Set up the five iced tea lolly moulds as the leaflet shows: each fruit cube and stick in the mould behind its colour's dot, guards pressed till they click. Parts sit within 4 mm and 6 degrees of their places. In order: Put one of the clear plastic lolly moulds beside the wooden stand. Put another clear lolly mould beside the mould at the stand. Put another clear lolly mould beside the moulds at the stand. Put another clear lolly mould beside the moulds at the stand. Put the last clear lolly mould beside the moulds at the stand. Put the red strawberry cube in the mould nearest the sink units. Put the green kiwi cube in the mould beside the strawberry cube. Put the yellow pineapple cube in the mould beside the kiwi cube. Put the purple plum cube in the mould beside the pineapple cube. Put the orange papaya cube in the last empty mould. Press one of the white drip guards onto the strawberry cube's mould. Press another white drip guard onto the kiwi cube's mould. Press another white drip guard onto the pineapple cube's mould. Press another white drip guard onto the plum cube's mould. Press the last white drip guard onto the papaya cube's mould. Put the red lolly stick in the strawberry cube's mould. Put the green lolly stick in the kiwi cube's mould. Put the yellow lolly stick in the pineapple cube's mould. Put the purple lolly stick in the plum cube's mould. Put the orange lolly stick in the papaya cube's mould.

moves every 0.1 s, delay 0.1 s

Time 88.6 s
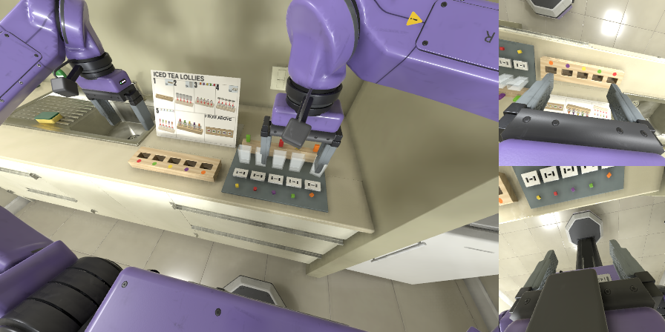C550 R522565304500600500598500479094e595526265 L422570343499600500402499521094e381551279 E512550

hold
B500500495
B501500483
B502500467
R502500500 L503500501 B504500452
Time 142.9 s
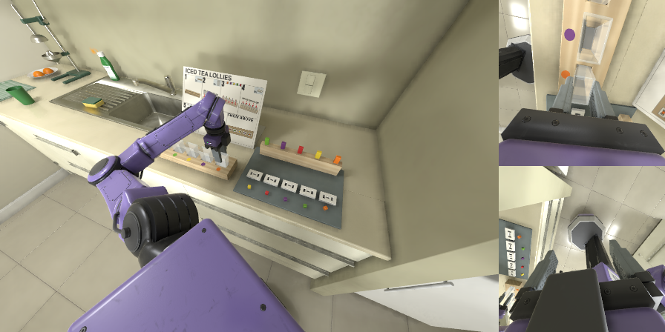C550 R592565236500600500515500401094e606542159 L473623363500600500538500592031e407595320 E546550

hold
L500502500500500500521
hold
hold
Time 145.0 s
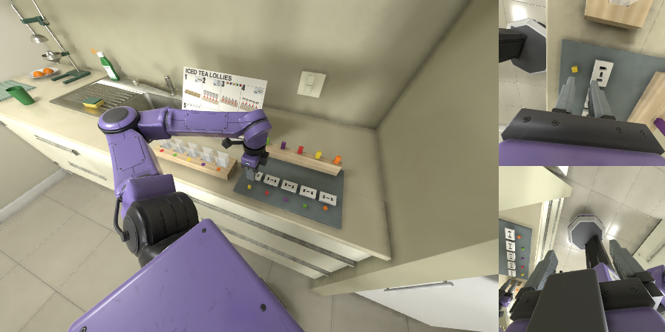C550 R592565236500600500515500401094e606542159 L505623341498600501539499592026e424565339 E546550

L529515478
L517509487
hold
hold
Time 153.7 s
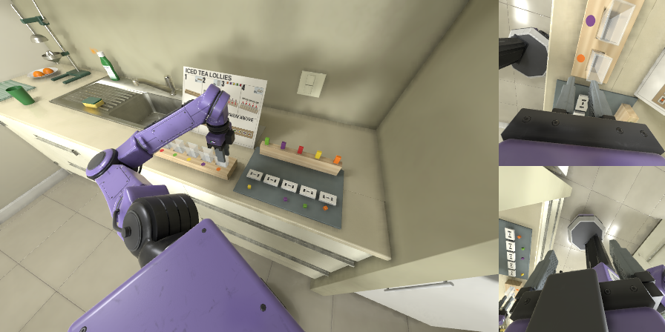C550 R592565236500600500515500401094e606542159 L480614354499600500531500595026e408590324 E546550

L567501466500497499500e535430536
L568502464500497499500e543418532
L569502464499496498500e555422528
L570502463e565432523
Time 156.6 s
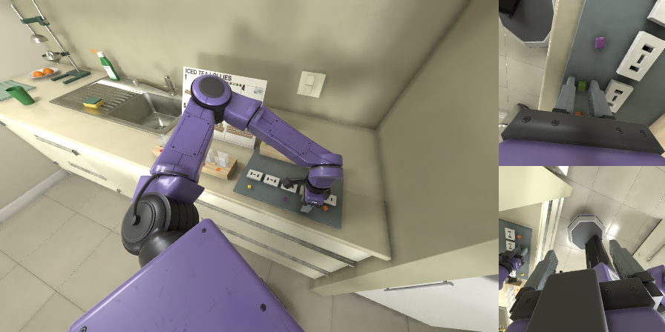C550 R592565236500600500515500401094e606542159 L551639318500600500523500597026e478552346 E546550

hold
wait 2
L500499500
L499494500
L498486501
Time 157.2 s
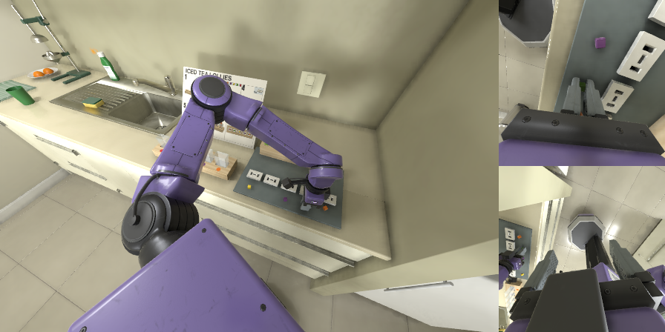C550 R592565236500600500515500401094e606542159 L551639318500600500523500597012e478553346 E546550

L491473504
L483463509500501500500
L471461514
L463466518
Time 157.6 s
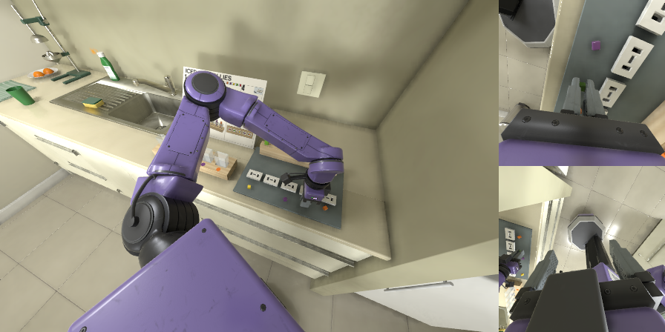C550 R592565236500600500515500401094e605542159 L550634319500600500523500597012e474550345 E546550

L465477517500501501500
L472486514
L483493508500501501500
L492497504
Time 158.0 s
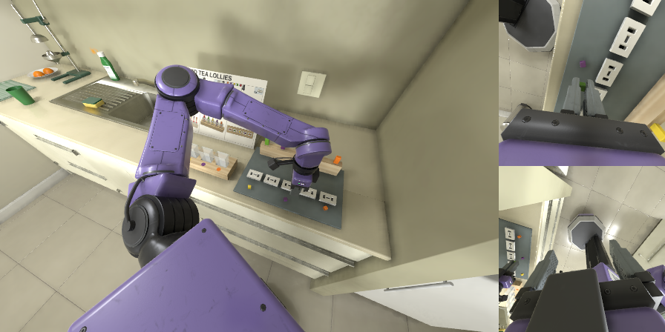C550 R592565236500600500515500401094e606542159 L540624324501600500524500597012e460547345 E546550

hold
hold
hold
L498494501
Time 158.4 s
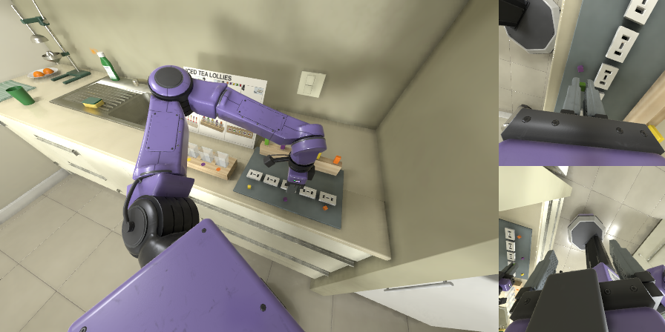C550 R592565236500600500515500401094e606542159 L537623325500600500525500597012e457547345 E546550

L494488503
L482480509500501500500
L468477516
L452480524500502500500
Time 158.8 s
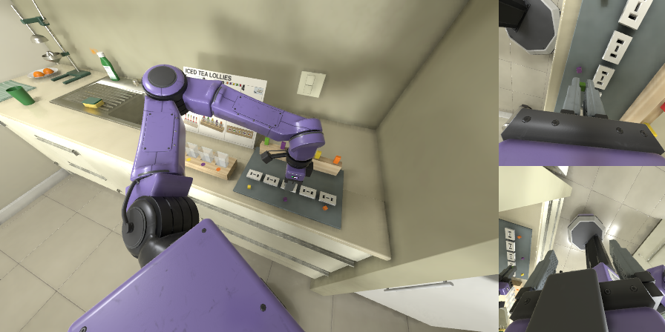C550 R592565236500600500515500401094e605542159 L533619327500600500525500597012e454547345 E546550

L441486530
L435492533500502501500
L433496533500503501500
L434499532500503501500
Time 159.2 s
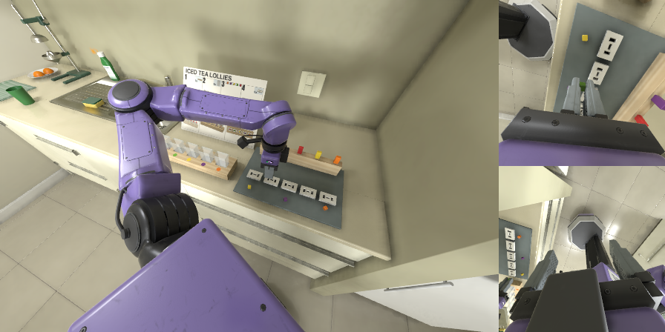C550 R592565236500600500515501401094e606542159 L516614336501600500527499596012e435553342 E546550

L434500532500503501500
L434500532500503501500e459579469
L433500532e467567465
L432501532499502502500e469547462
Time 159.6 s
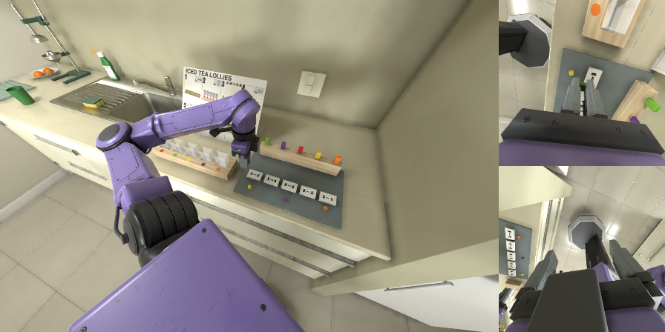C550 R592565236500600501515501401094e606542159 L495613347502600500531499595012e416577334 E546550

L430500533500501502500
L430499534500501502500
L429499534501501502500
L430499535500502502500
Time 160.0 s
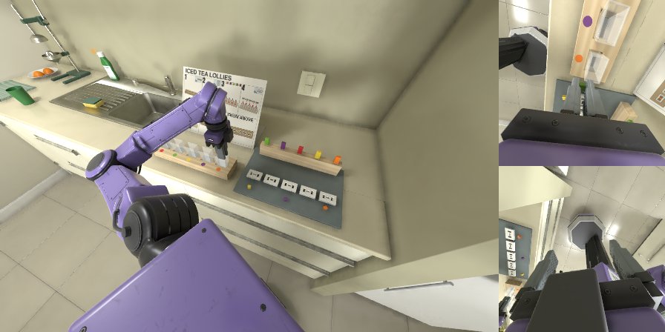C550 R592565236500600501515501401094e606542159 L474613357502600500532500595012e407591322 E546550

L430499535
L430498535500502502500
L430498534501502502500
L430498534501502501500
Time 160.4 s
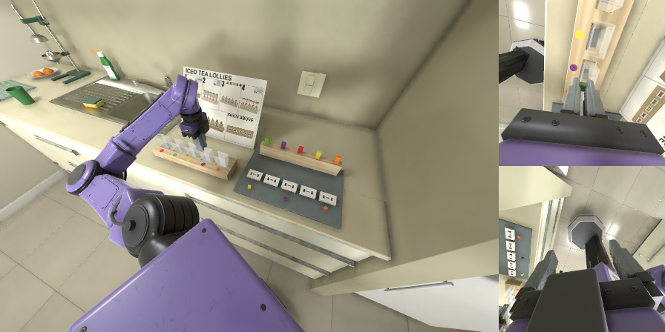C550 R592565236500600500515500401094e606542159 L453613368501600499534501594012e401591312 E546550

L431500534501502501500
L435504532501502501500
L442510529501502501500
L457515521
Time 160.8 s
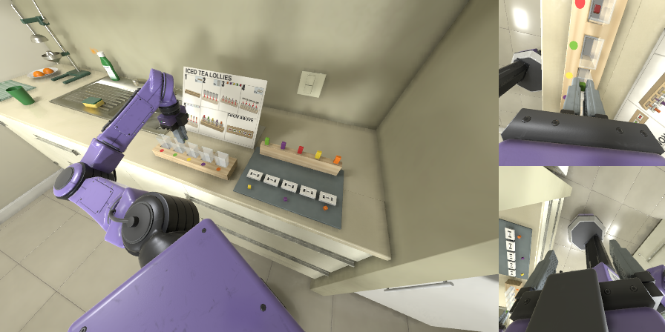C550 R592565236500600501515501401094e606542159 L432613379501600499537500593012e398588308 E546550

L473516513
L486512507
L494507503
hold
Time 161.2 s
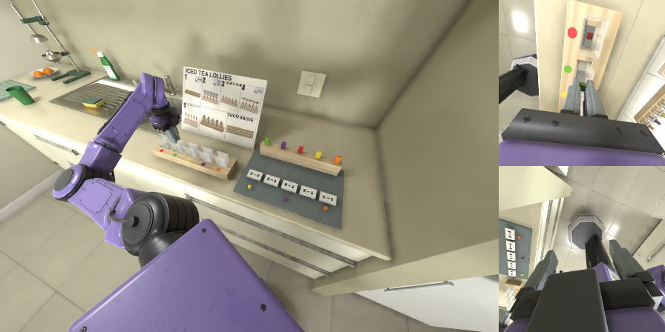C550 R592565236500600500515500401094e606542159 L424618383501600500538500593012e398589307 E546550

hold
hold
L500500500500500500511
hold
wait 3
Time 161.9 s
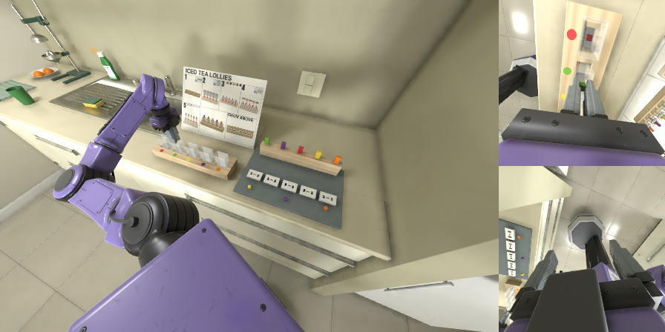C550 R592565236500600500515500401094e606542159 L423618383500600500538500593012e398589307 E546550

hold
L500499500
L502494499
L507488496
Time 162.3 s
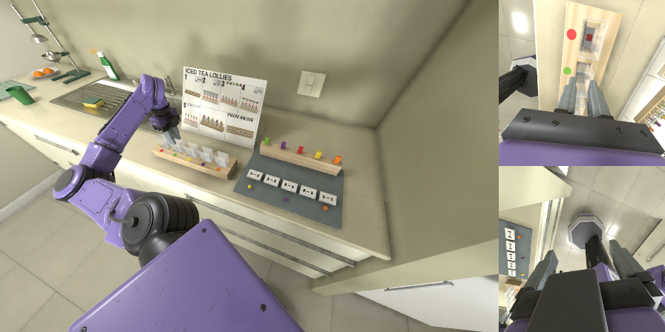C550 R592565236500600500515500401094e606542159 L423618383500600500538500593023e398589307 E546550

L521484488500498500500
L537484478500496500500
L552488470500494500500
L561494465500493500504
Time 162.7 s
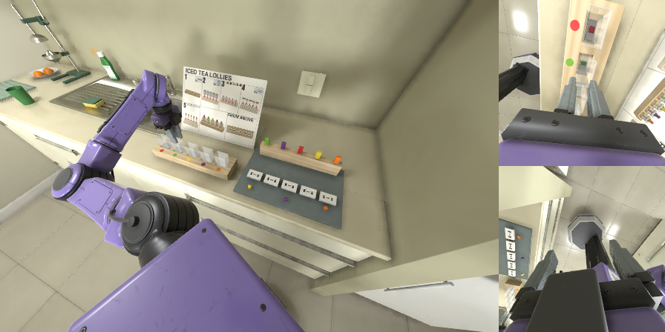C550 R592565236500600500515500401094e606542159 L428614380500600500536500593023e398588307 E546550

L566499462499493500500e503504505
L567501461499493500500e506502511
L568502460499493500500
L568502459499492499500
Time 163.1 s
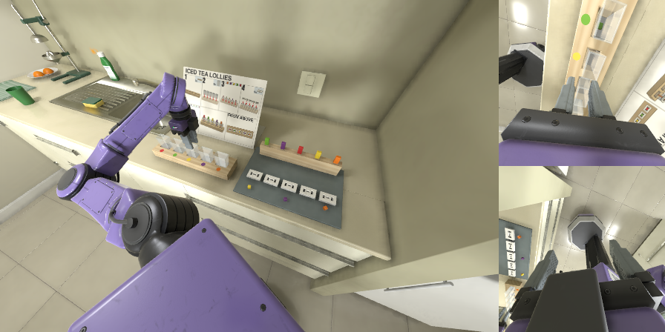C550 R592565236500600500515500401094e606542159 L448613369499600501529500596027e399590309 E546550

L569502459499492499500
L568502460499492499500
L569502460499493499500
L568503460500493499500
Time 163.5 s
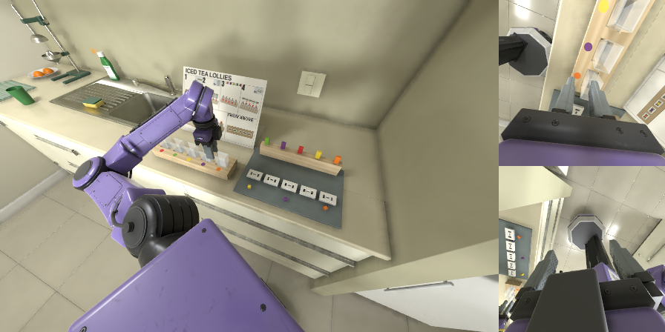C550 R592565236500600500515500401094e606542159 L469613357500600500521500598027e403591317 E546550

L567509461500493500500
L563517463500493500500e528464537
L552530469500493499500e521460528
L539540475
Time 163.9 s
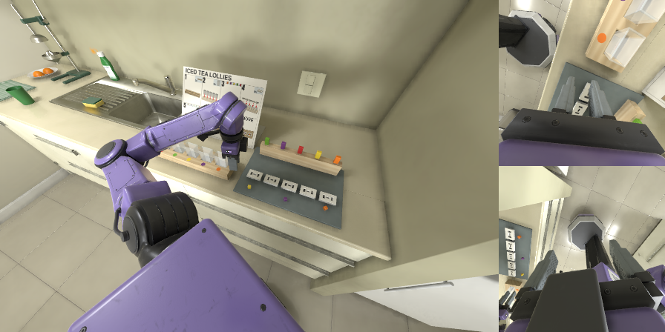C550 R592565236500600500515500401094e606542159 L491616345499600501514499599027e412585329 E546550

L525541483499496498500
L514533490
L506521496
hold
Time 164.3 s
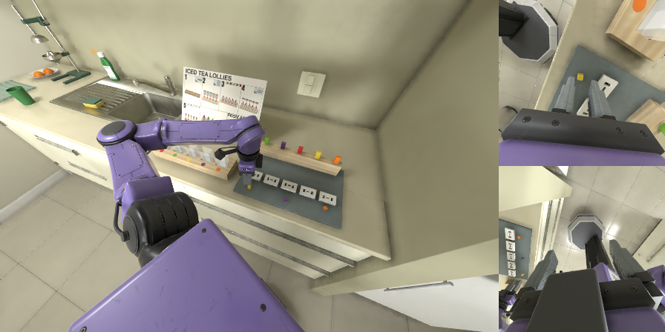C550 R592565236500600500515500401094e606542159 L500628339499600501509499600027e417575335 E546550

hold
hold
hold
L501506500
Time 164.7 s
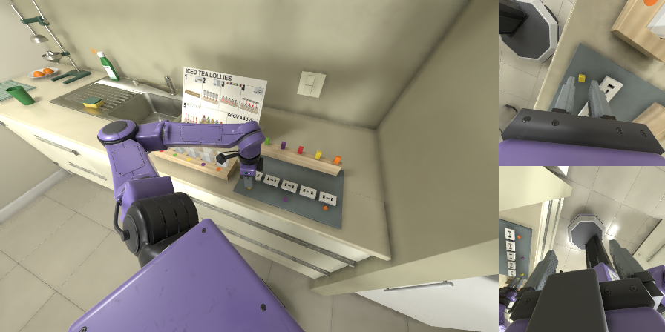C550 R592565236500600500515500401094e606542159 L501630338500600500508500600027e417576335 E546550

L501511500
L500518500
L500522499
L500520499
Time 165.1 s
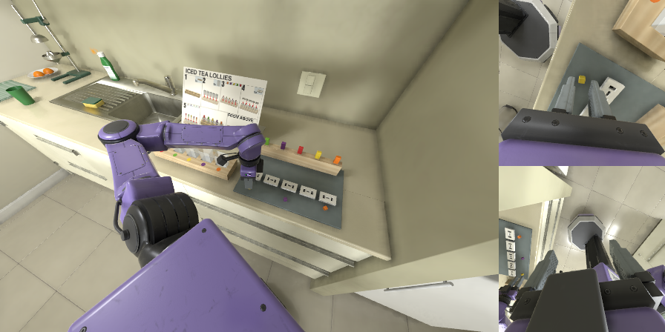C550 R592565236500600500515500401094e606542159 L501633338500600500508500600027e417576335 E546550

L500516500
L500510500
hold
hold
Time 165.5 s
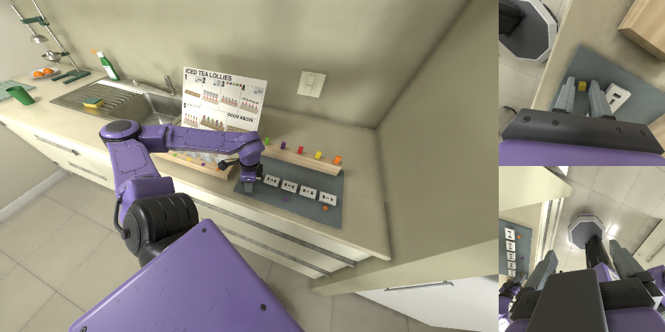C550 R592565236500600500515500401094e606542159 L501639338500600500508500600027e418576335 E546550

L500500500500499500483
L500500500
hold
hold
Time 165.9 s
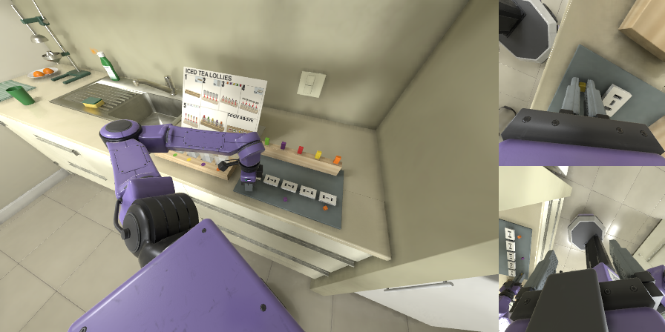C550 R592565236500600500515500401094e606542159 L501639338500600500508500600012e418575335 E546550

L500499500
L500494500
L499486500
L497471501500501500500
L495458503
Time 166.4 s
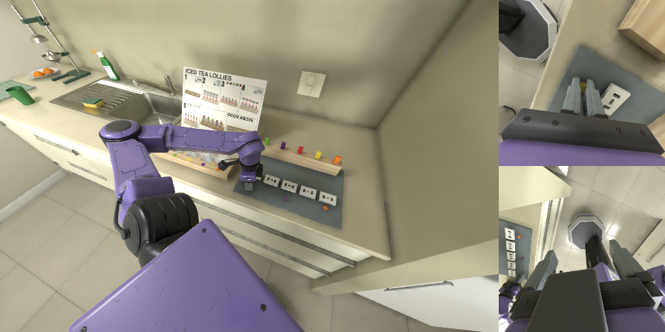C550 R592565236500600500515500401094e606542159 L501638338500600500507500600012e418576335 E546550

L489450506500502500500
L484450509499503500500
L482460510
L484472509499502500500
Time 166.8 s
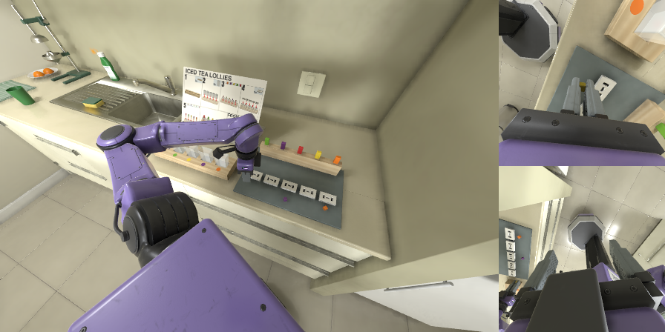C550 R592565236500600500515500401094e606542159 L499624340500600500509499600012e415579333 E546550

L489484507
hold
hold
hold
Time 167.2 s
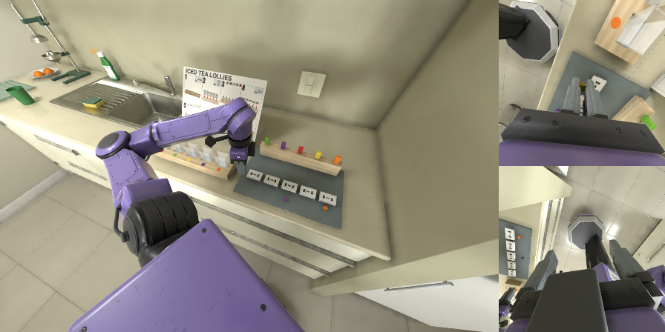C550 R592565236500600500515500401094e606542159 L495617342501600500511500599012e414582331 E546550

hold
L497495501
L493491504500501500500
L482488512500503500500
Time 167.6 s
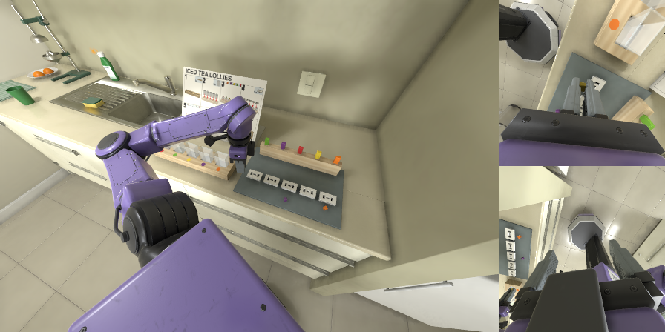C550 R592565236500600500515500401094e606542159 L494616343500600500511500599012e414582331 E546550

L469489520501505500500
L455493527500507500500
L446496533500508501500
L441499536500508501500
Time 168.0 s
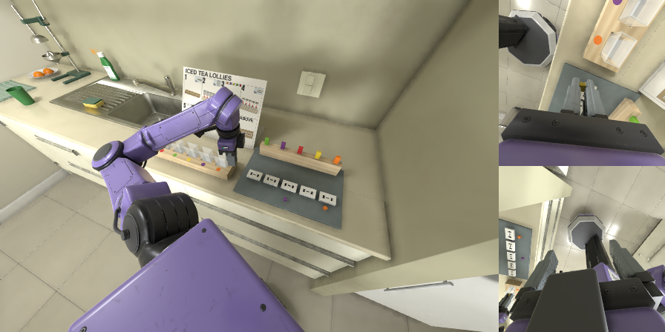C550 R592565236500600500515501401094e606542159 L484613349501600500517500599012e410587327 E546550

L439499537500508501500
L438500537501508501500
L437500538501509501500
L437500538501509501500
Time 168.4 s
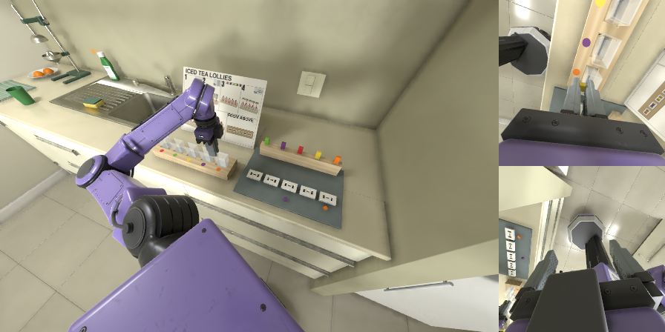C550 R592565236500600500515501401094e606542159 L466612360501600499526500597012e403591317 E546550

L438502538501509501500
L443506535501508501500
L450512530501507501500
L464516522500505501500
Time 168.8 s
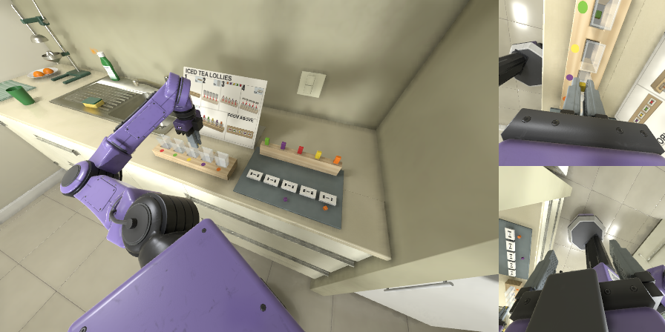C550 R592565236500600500515501401094e606542159 L447613372501600500535500594012e400590311 E546550

L478516513
L489512507
hold
hold
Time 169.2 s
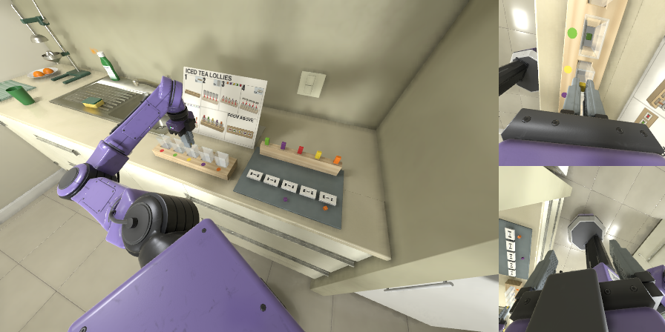C550 R592565236500600500515500401094e606542159 L440618376500600499538501593012e399590309 E546550

hold
hold
L500500500501500500511
hold
hold
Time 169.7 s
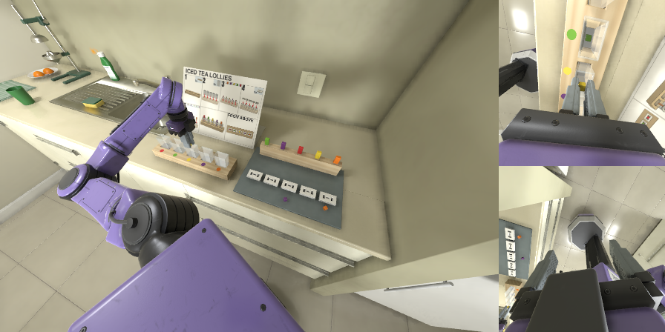C550 R592565236500600500515500401094e606542159 L440618376500600500538500593023e399590308 E546550

hold
L501497499
L503492498
L512487493500499500500
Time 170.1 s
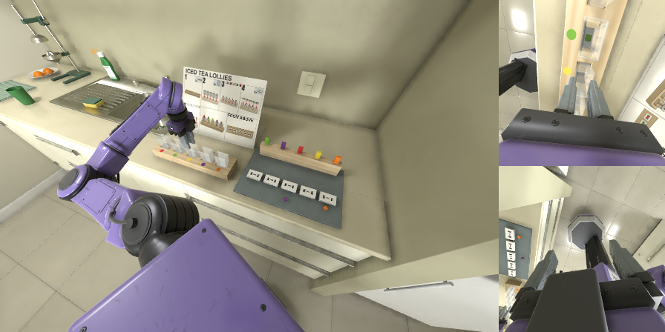C550 R592565236500600500515500401094e606542159 L440618376500600500538500593023e399591308 E546550

L526484486499496500500
L541486478499494500500
L553491471499492500500
L560497467500491500500
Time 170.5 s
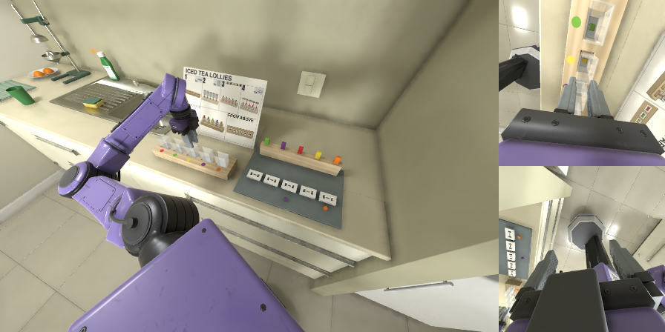C550 R592565236500600500515500401094e606542159 L446614373500600500535500594023e399589310 E546550

L563501465500491500500
L564502464500490500504
L565503464499490500500
L565503464499490499500
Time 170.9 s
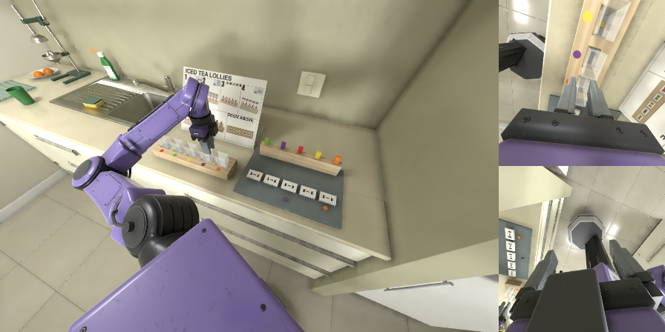C550 R592565236500600500515500401094e606542159 L466613363500600500525500597023e403591316 E546550

L566503464499491499500
L565502464500491499500
L564502464500490499500e527454536
L564502464500490499500
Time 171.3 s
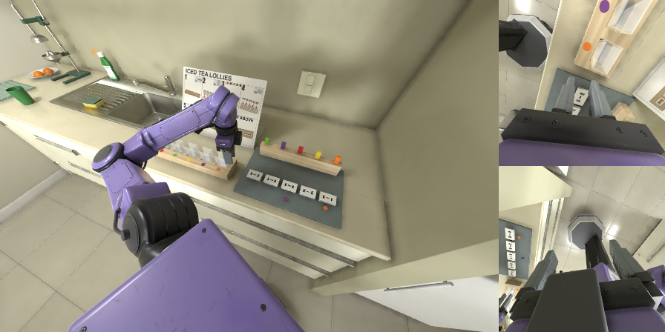C550 R592565236500600500515500401094e606542159 L486614351499600500516500599027e411587328 E546550

L564502464500490499500
L565503463499489499500e550424527
L566503463499489498500e561434523
L560505466498491498500
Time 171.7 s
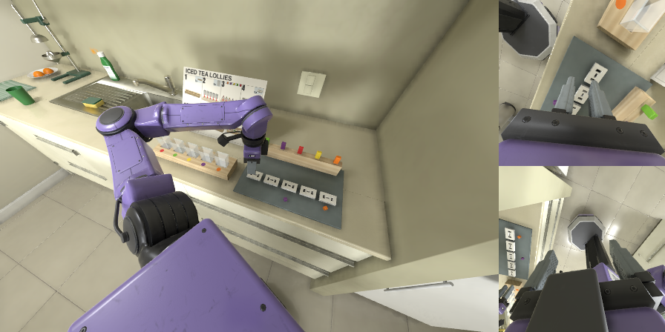C550 R592565236500600500515500401094e606542159 L506615341498600502505498600027e423564338 E546550

L547506473498493498500
L534508480498495498500
L525508485499496498500
L522508487
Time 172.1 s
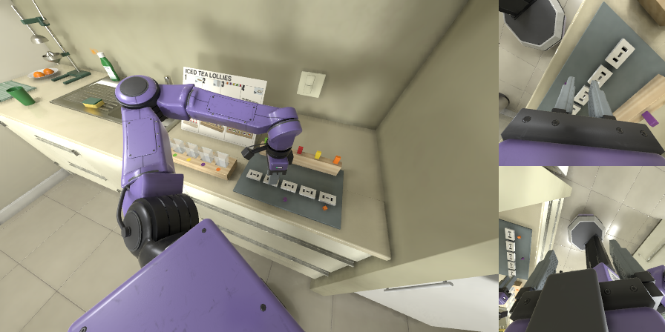C550 R592565236500600500515500401094e605542159 L522617332498600501496499600027e440551343 E546550

L522508487500498499500e523518512
L521511488500498499500e521542517
L520518490500497499500e519563519
L518525492499496499500e518567515
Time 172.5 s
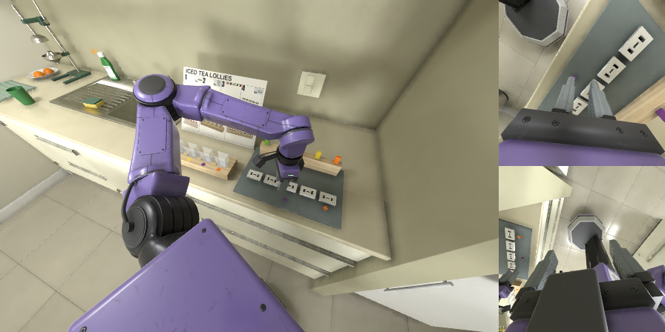C550 R592565236500600501515501401094e606542159 L529619327499600501494499600027e448554347 E546550

L514529494e517560509
Re500501501 L510527495e511546504
L505521497e505532501
L502513498500499499500e501516500
